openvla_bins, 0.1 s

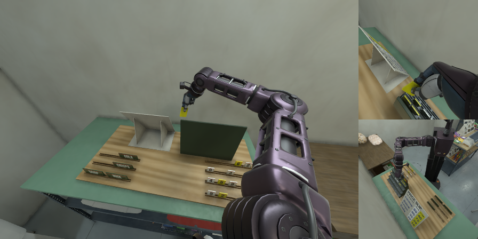R 27 -53 613, -23 87 44, -16 -48 86, 0, tips 13 32 104, 20 43 106, 5 45 105, -9 36 47, -18 35 43. Base. Camera 683, 0 -78 -63

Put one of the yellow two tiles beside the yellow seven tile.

131 141 144 124 149 129 0 128 128 128 128 128 128 128 128 128 128 128 128 128 128 128 128 128 128
